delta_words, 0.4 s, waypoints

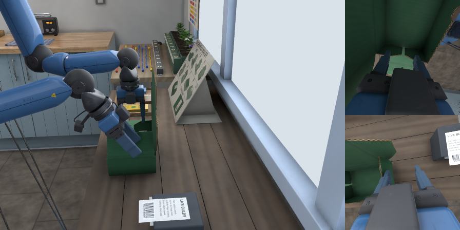R -108 447 797, 57 82 7, 12 0 -99, 65. L -149 503 1087, 2 100 1, -99 2 -12, 64. Base. Camera 1447, 0 41 91, 100 1 0

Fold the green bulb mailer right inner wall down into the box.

R left 6 down 23 away 71 tipaway 0 open 1 L left 1 down 10 away 1 tipleft 1 open 1 B500500500
